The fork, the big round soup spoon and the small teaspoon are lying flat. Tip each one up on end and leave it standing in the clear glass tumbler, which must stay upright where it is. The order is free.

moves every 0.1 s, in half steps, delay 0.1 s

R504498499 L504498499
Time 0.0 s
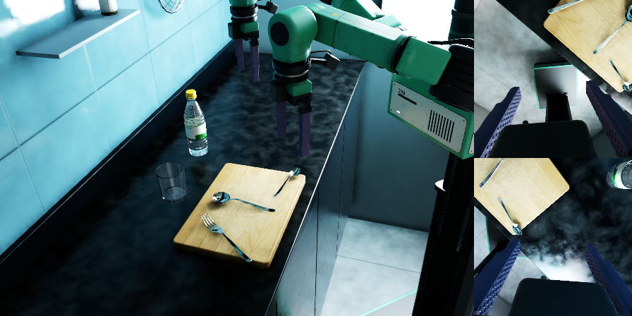C534 R499628537500600500460500592080e560582577 L519629449500600500460500592080e583581413

R504500501500502500500
R501504511500506500500
R497512524500514500500
R495526538498526499500
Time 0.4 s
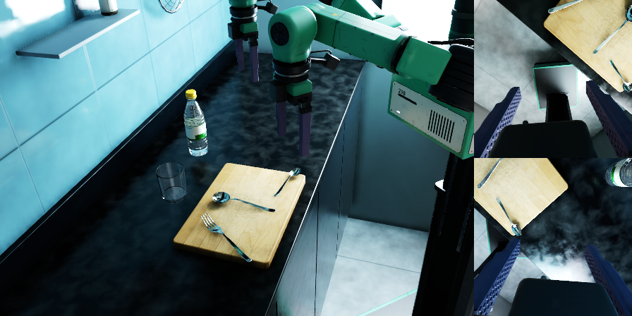C534 R498629539500600500463500593080e561582578 L519629449501600500460500592080e583581413

R496540549498534499500
R497556553499540498500
R498572551499544496500
R501586540500546494500
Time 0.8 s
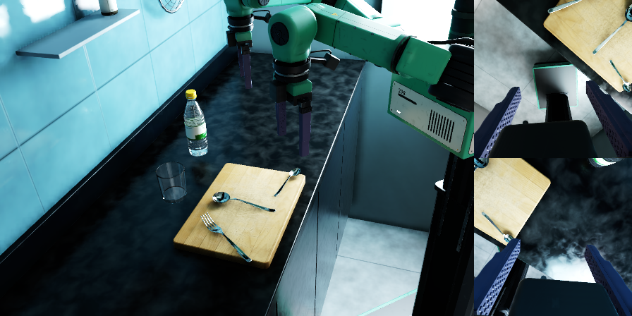C534 R497639550502600498490503599080e562591583 L519629449501600500460500592080e583581413

R503600520500546494500e494580515
R504608495500542492500e484590506
R506610466503536490500e473596492
R506608437506530493500e465596475
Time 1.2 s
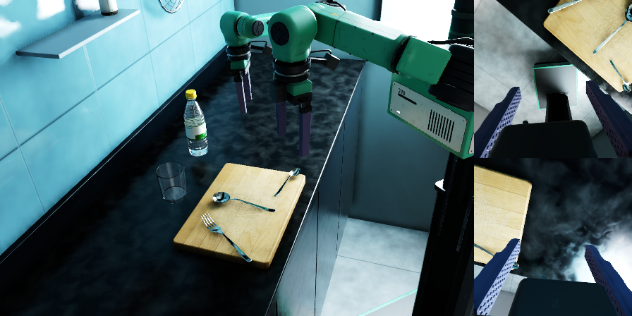C534 R496662553508600495523503597080e560608586 L519629449501600500460500592080e583581413

R500594406509522498500e457586461
R499580387510516503500e452572449
R499558373510508509500e451564438
R502538365508504515500e451550432
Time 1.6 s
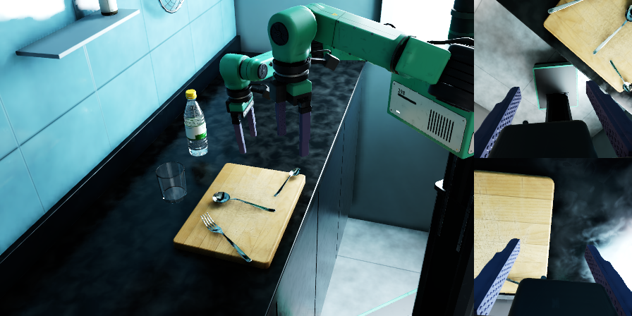C534 R496682532508600501538496592080e551627578 L519629449501600500460500592080e583581413

R501522367509500519500e452532428
R503508374508498523500e456520429
R506496385505496524500e463512433
R507488402503496524500e469504441
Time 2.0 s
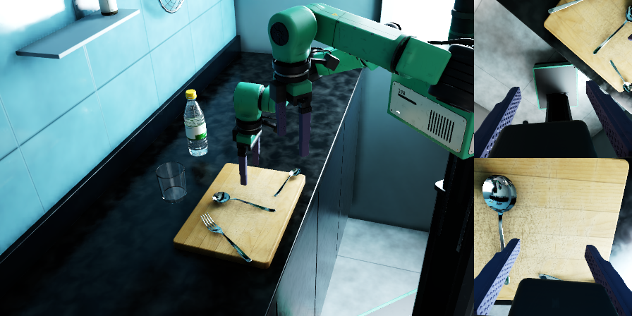C534 R496686500491599508538496592080e539635559 L519629449501600500460500592080e583581413

R506486421502496521500e477498452
R506488442501496517500e483496464
R505490462499496512500e490498476
R503494482498498506500e495500488
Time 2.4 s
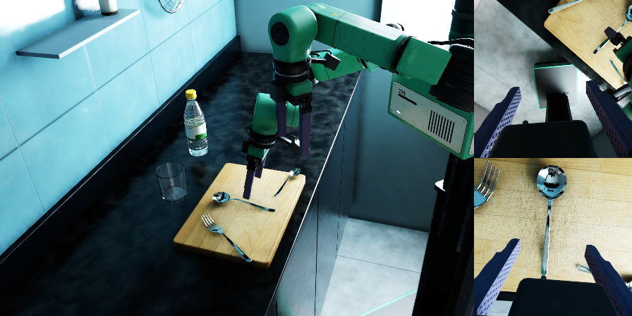C534 R497684487479597509536499593080e536635552 L519629449501600500460500592080e583581413

R504498495
hold
hold
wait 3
R504496499
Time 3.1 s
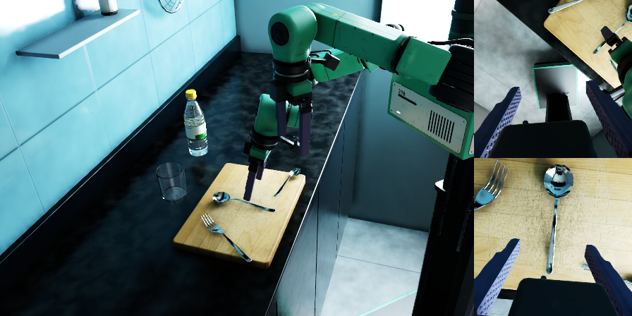C534 R497684486478597509535500593080e535635550 L519629449501600500460500592080e583581413

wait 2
R504498501
hold
R504500501499500502482
R504508499503500505500
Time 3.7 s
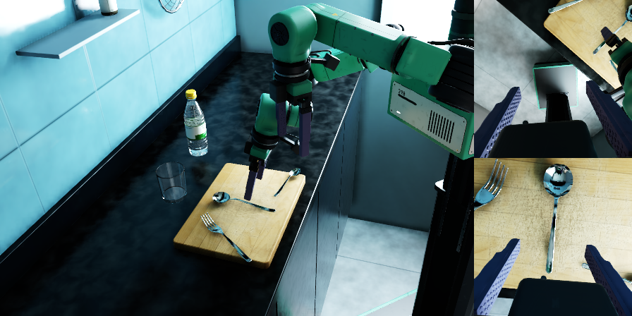C534 R497683486478597508535500593080e535635551 L519629449501600500460500592080e583581413

R507520498505500510460
R507536498507500519477
R507548498508500523496
R504544499507500519500
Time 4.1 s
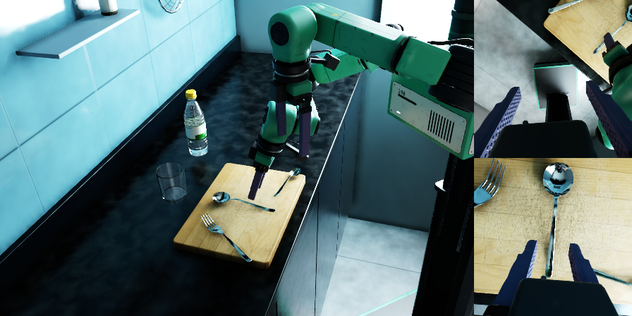C534 R498688486470595512536500593039e536637550 L519629449501600500460500592080e583581413

R500530500504500514500
R500516500
hold
hold
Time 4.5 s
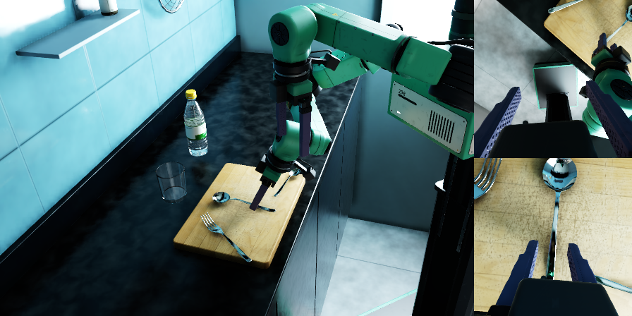C534 R498695486460591515536500593036e537641549 L519629449501600500460500592080e583581413

hold
hold
R499502502
R497506503
R497508503
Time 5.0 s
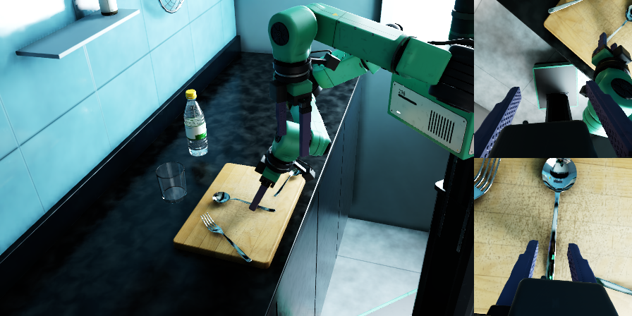C534 R497696486461591515536500593036e537641549 L519629449501600500460500592080e583581413

R498508501
R498508501
R498508501
R500508500
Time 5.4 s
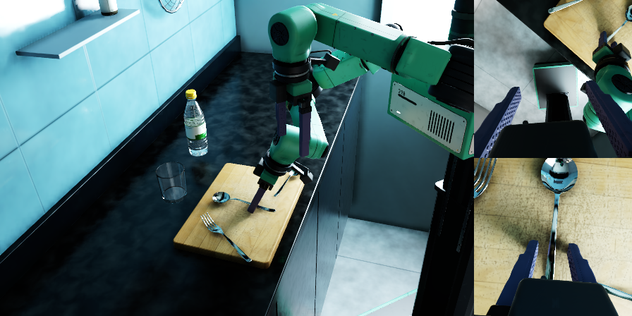C534 R496698487461591515536500593036e538641549 L519629449501600500460500592080e583581413

R502498501
hold
hold
hold
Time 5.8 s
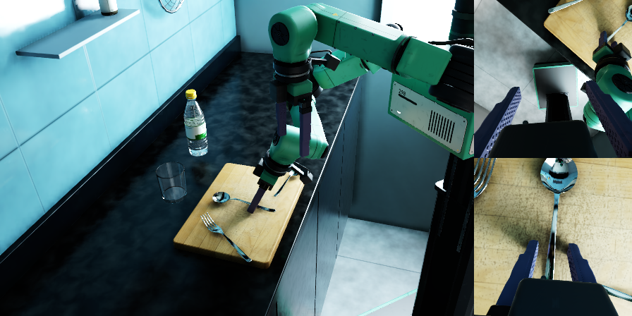C534 R496698487461591515536500593036e538641549 L519629449501600500460500592080e583581413

hold
hold
R502498499500500500464
hold
hold
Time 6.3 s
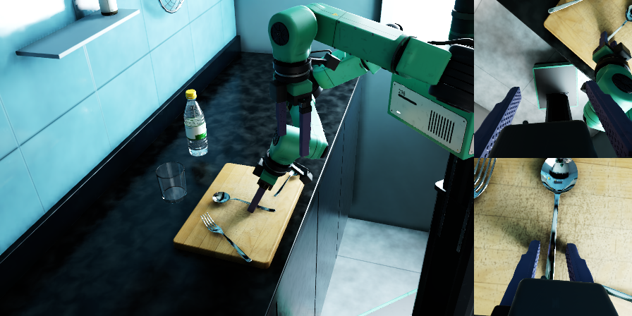C534 R496698486461591515536500593016e538641549 L519629449501600500460500592080e583581413

hold
hold
R502498501
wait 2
R502496501
R500486500499502502500
R500472500495506503500
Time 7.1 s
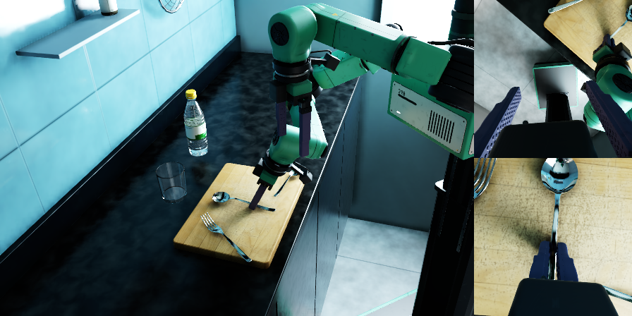C534 R496698487461591515536500593008e538641550 L519629449501600500460500592080e583581413

R496454499484516504500
R489436501473526507500
R479428502462536508500
R469426506454544508500
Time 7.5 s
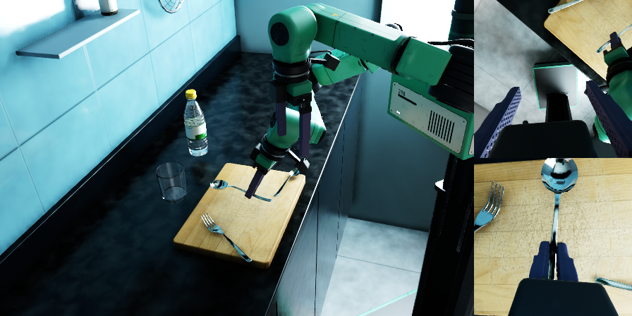C534 R494687487459591507549516586008e538639553 L519629449501600500460500592080e583581413

R460428507451546505500
R454432509449546502500e509478534
R447434512450546500500e508478531
R440438514451546498500e507484525
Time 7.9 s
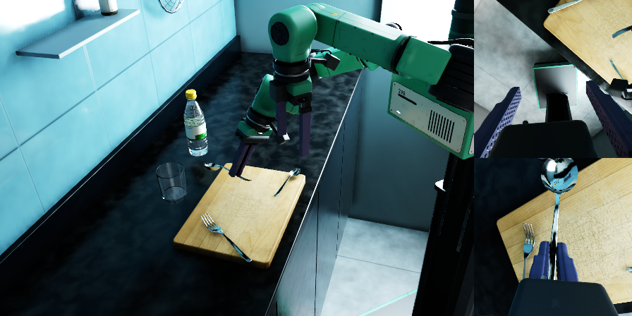C534 R482670489456589486576545547008e541634563 L519629449501600500460500592080e583581413

R435444515450544494500
R432448518448542491500
R430454517449542489500
R430458519450542486500
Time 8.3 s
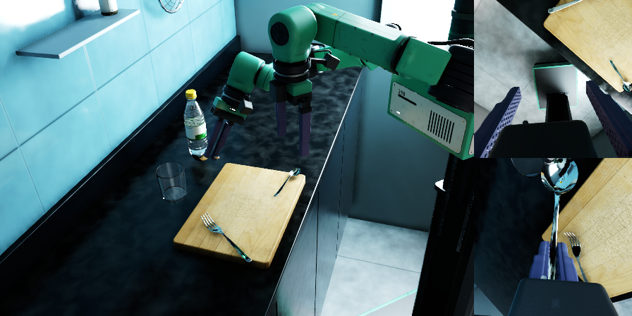C534 R469660492455584469587549506008e542632565 L519629449501600500460500592080e583581413

R428462519451540484500
R428468519449538481500
R430474519450538479500
R430480519450536477500
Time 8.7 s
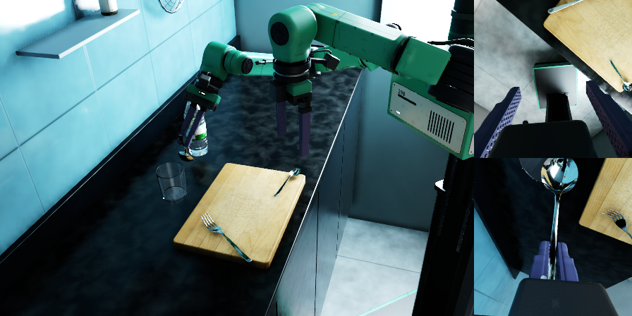C534 R452653496455575452588530463008e540633563 L519629449500600500460500592080e583581413

R432486518459528478500
R437494517470522483500
R451498513482514491500
R468500510493506496500
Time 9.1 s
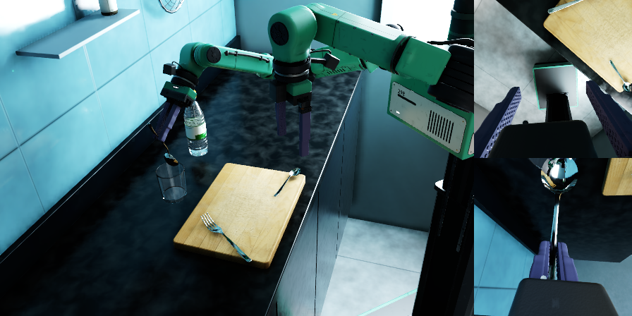C534 R437651501455566440581502442008e535632555 L519629449501600500460500592080e583581413

R488500505
hold
hold
R504498499
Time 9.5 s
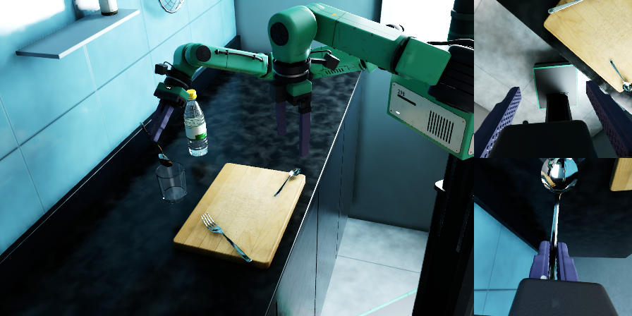C534 R434651502455566440580500440008e533629550 L519629449501600500460500592080e583581413

hold
hold
hold
hold
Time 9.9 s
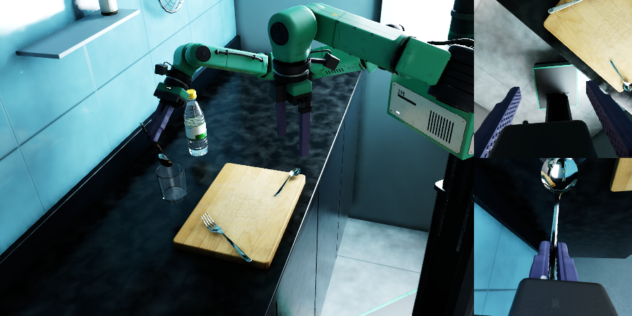C534 R434652502455566440580500441008e533629550 L519629449501600500460500592080e583581413

R507496498
hold
hold
hold
R506508500499500502508
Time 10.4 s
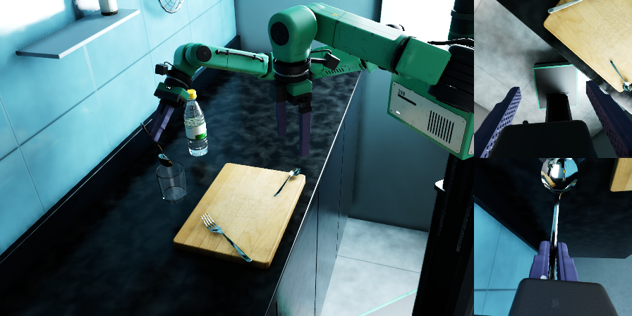C534 R434652502455566440580500441008e533629550 L519629449501600500460500592080e583581413

R508524502
R508546507
R510558509498500499500e508516509
R510562507
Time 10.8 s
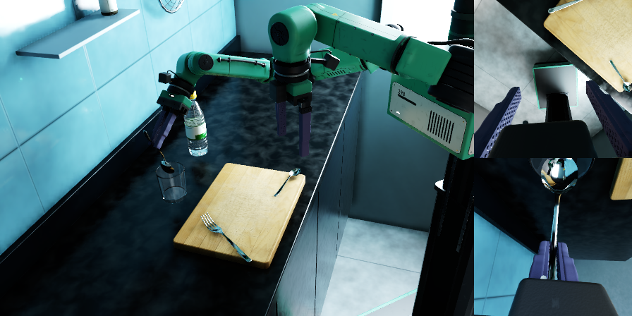C534 R435659502455565439580500441009e535632552 L519629449501600500460500592080e583581413

R510558507
R509548505
R508534502
R508522502
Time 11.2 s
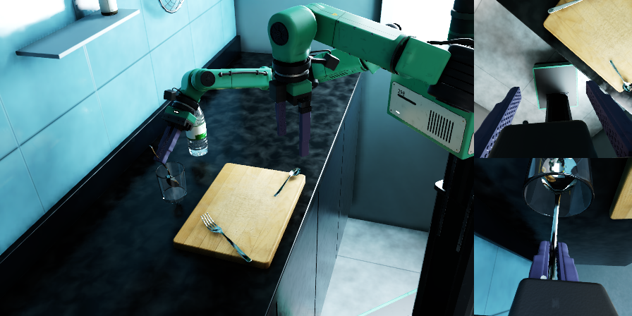C534 R436671504455565439580500441009e537636553 L519629449501600500460500592080e583581413

R506512502500500500519
R506504502
hold
R504498499
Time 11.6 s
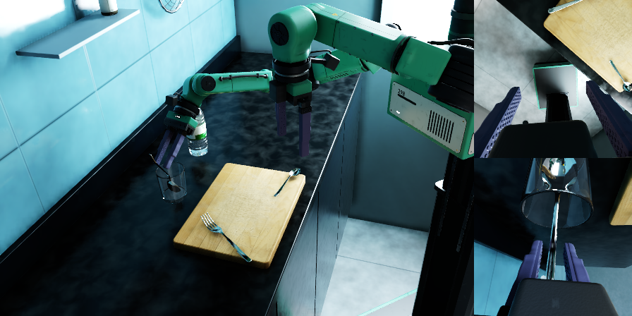C534 R436674505455565439580500441028e537638553 L519629449501600500460500592080e583581413

hold
hold
hold
R508488507502500501503
R515478515504498501508
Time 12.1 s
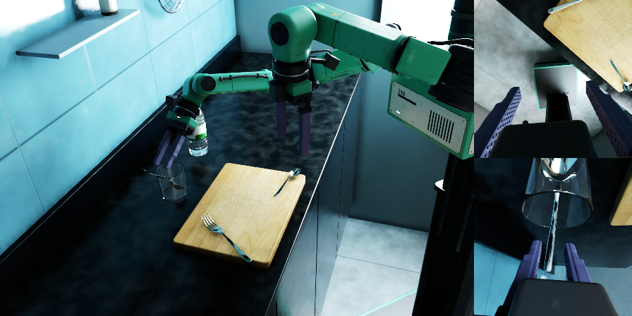C534 R436674504455565439580500441028e537638553 L519629449501600500460500592080e583581413

R527470522511492505500
R537470523518484509500
R544480519529470515500
R547490511540458520500
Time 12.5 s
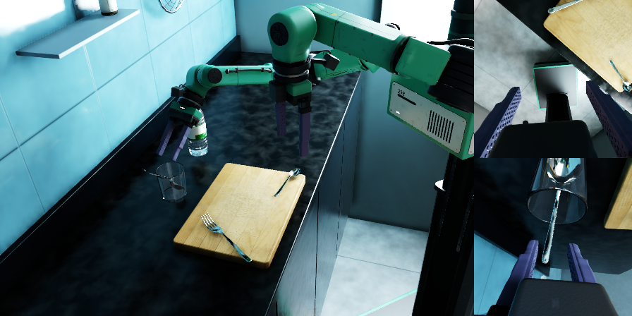C534 R441669509456568442584507446036e540637560 L519629449501600500460500592080e583581413

R548498506544452521500
R551502502543450519500
R556504500543446517500
R559506498541444516500
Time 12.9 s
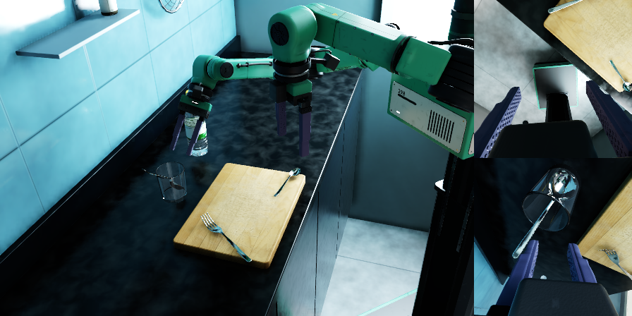C534 R451669511463579451593533483036e542634566 L519629449501600500460500592080e583581413

R559508496540444514500
R560510494538442511500
R560512492537442509500
R561514491535440508500
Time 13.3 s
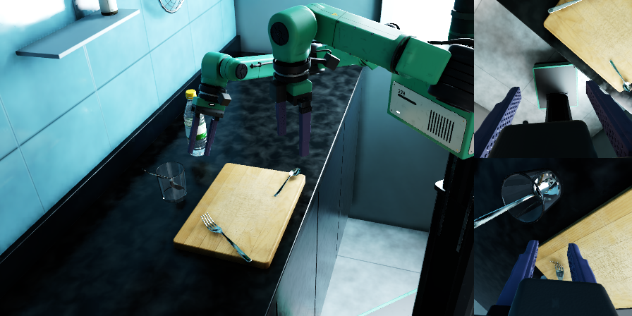C534 R463671510472589463585541534036e544632569 L519629449501600500460500592080e583581413

R563516489532438505500e498492501
R563516489530438503500e493492496
R563518489529436500500
R564520487528436498500
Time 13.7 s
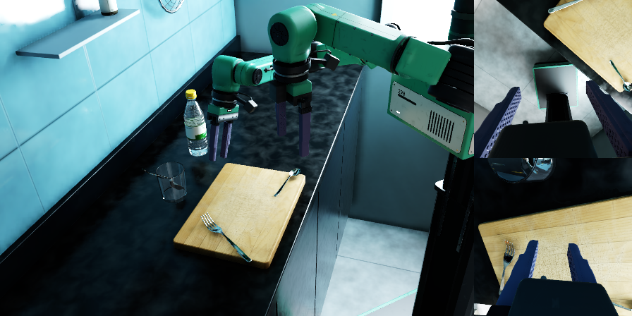C534 R476675509482595476556530577036e544630570 L519629449501600500460500592080e583581413

R564520487526436495500
R562522487526434495500
R562522489523434492500
R560522488522434490500
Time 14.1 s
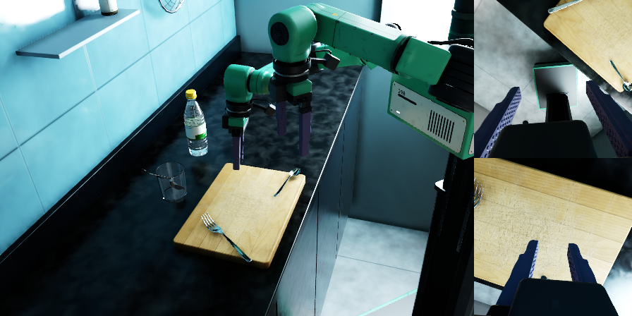C534 R490680506492599490512511599036e543631568 L519629449501600500460500592080e583581413

R557524489520434487500
R557526491517434484500
R556526493516434482500
R554526495514436481500
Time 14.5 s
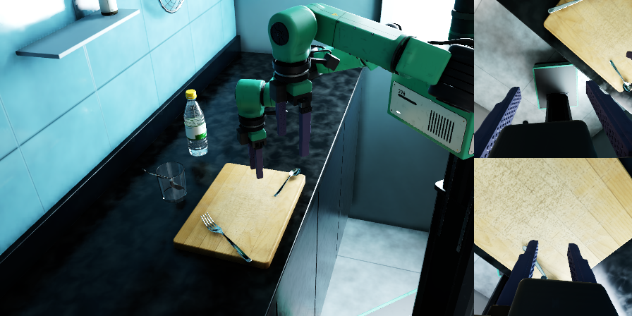C534 R502685504503600504462497593036e541634563 L519629449501600500460500592080e583581413

R554528495512442481500e490504478
R551530496509450482500e488494484
R542526498506466487500e493498490
R529518500504482493500
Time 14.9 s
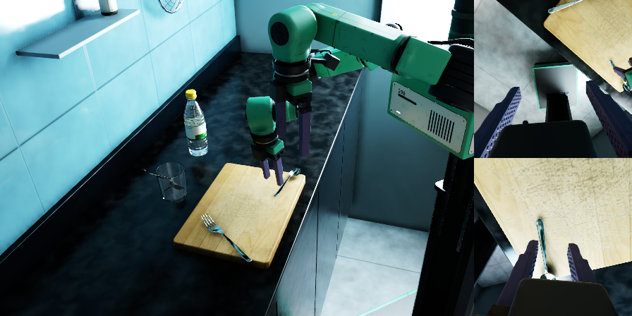C534 R513692503513598517426498567036e539635560 L519629449501600500460500592080e583581413

R516508501501492496500
R508502500
hold
hold
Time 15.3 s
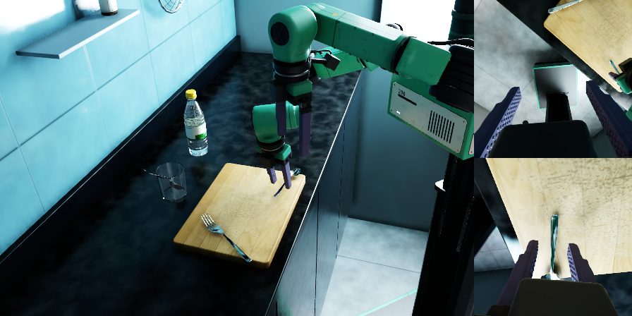C534 R517695503515597520420500560036e539635559 L519629449501600500460500592080e583581413

hold
hold
R500498500
hold
hold
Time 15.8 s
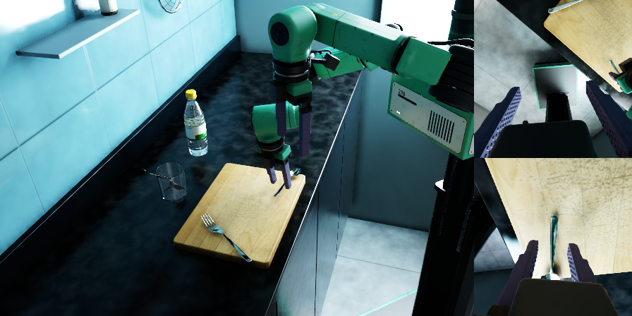C534 R516695503515597520420500560036e539635559 L519629449501600500460500592080e583581413

hold
R504508501
R506516502
R505518504
R503516503
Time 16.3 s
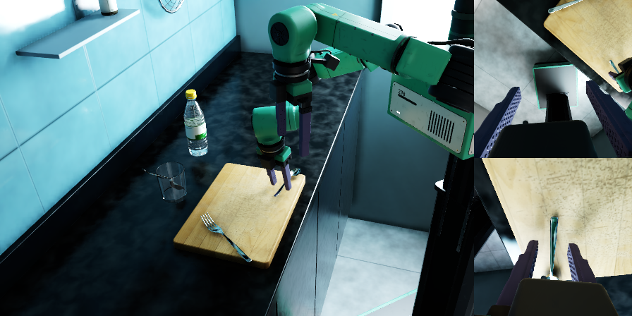C534 R517697504515597520420500560036e539636559 L519629449501600500460500592080e583581413

R504508501
R504502499499498502500
R504500499499498502464
R504500499500500500500
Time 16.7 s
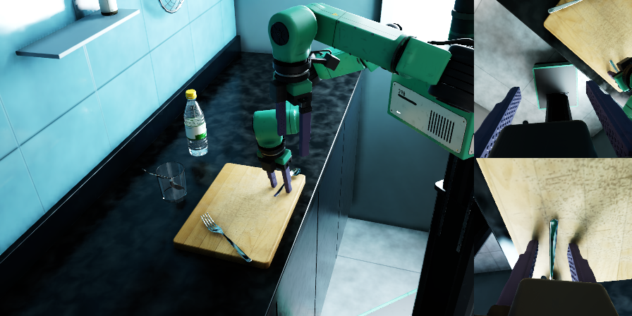C534 R517699504514597520420500560036e540636560 L519629449501600500460500592080e583581413

R502500501
hold
hold
hold
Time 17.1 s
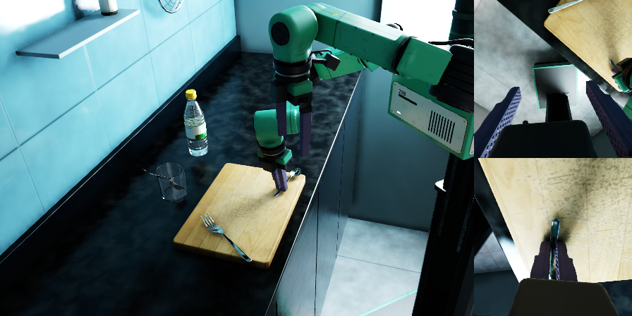C534 R517699504514597519420500560007e540636560 L519629449501600500460500592080e583581413

R500488500499500502500
R498474499496500507500
R488454499489502516500
R478436498481506524500
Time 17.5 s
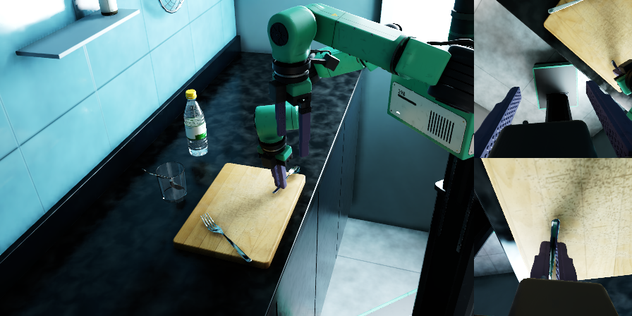C534 R516695504511598517420498560007e540635561 L519629449501600500460500592080e583581413

R463430498474506532500
R448430500469508537500
R435430502466508538500
R424434503466506538500
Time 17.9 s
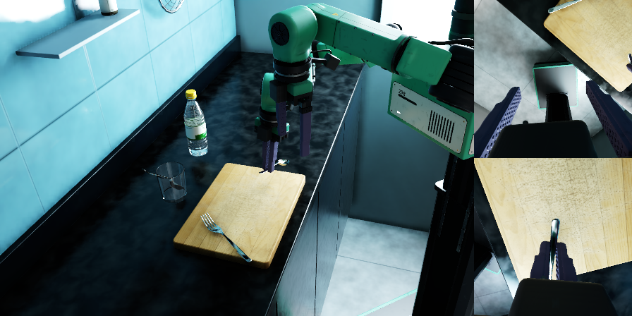C534 R506680504486599496425492565007e545628572 L519629449501600500460500592080e583581413

R414438502466506538500
R405440504464508539500
R400446507462508539500
R400450508462506537500
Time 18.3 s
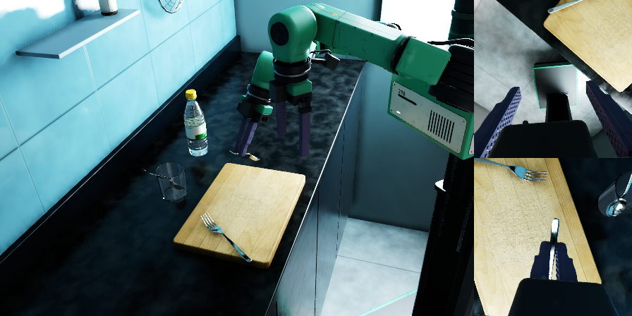C534 R486667505458587472431490572007e553620581 L519629449501600500460500592080e583581413

R398454508462504537500
R395462509460504536500
R395468509458504536500
R399474510461504534500
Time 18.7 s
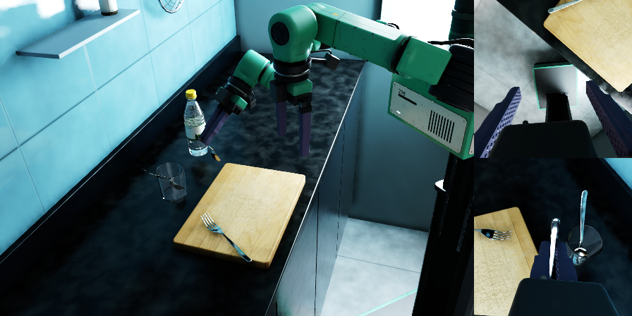C534 R463658507437561452436494576007e557617584 L519629449500600500460500592080e583581413

R407484511466504530500
R416492511475502522500
R435498508483502514500
R459502505
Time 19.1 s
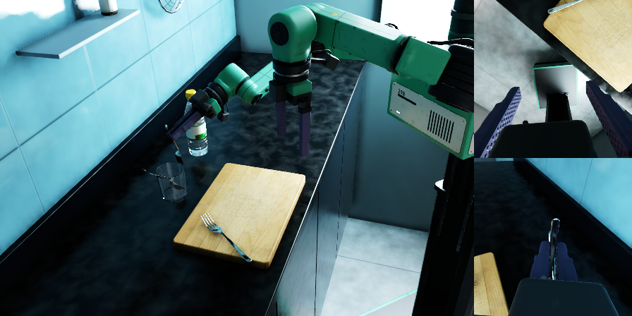C534 R443655509427536442437499578007e553624580 L519629449501600500460500592080e583581413

R480502503e482500484
Re492494493
hold
hold
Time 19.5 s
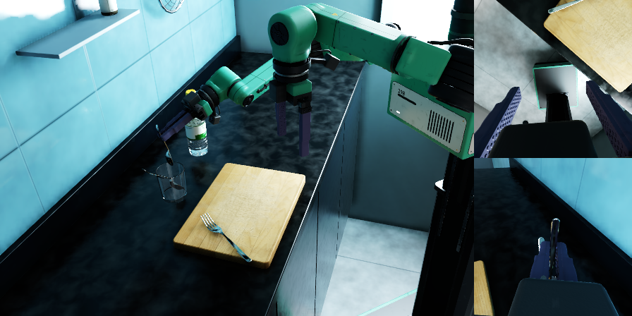C534 R439655510426534442438500578007e550625577 L519629449501600500460500592080e583581413

hold
hold
hold
R506498495
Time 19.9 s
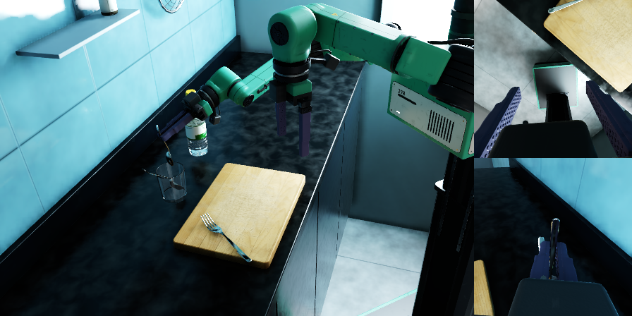C534 R439655510426534442438500578007e550625577 L519629449501600500460500592080e583581413

hold
hold
hold
R504512499499500502508
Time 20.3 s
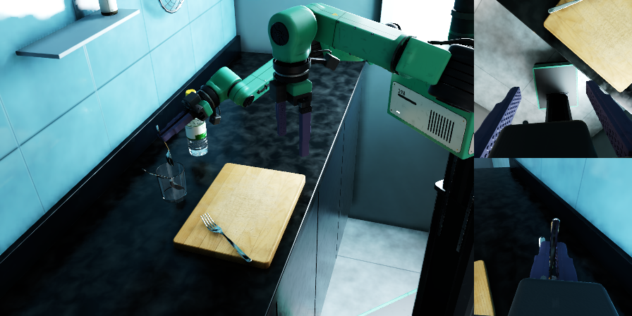C534 R439655509426534442438500578007e550625577 L519629449501600500460500592080e583581413

R506526500
R506542502
R508554502
R508558502
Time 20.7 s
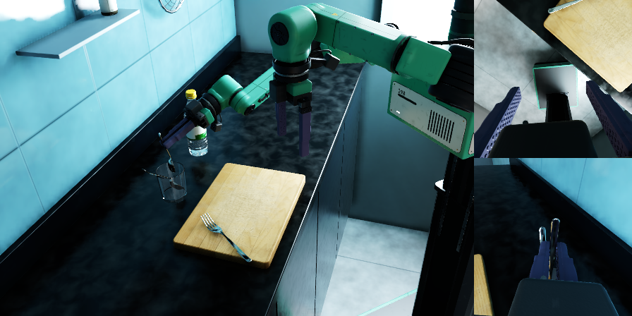C534 R439663510426534442438500578008e550628577 L519629449501600500460500592080e583581413

R508554502
R506542500
R506532500
R506520500
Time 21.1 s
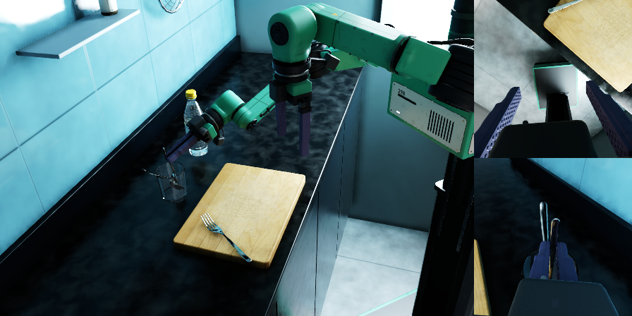C534 R440675510426534441438500578008e551636574 L519629449501600500460500592080e583581413

R506512500500500500521
R504506499
hold
hold
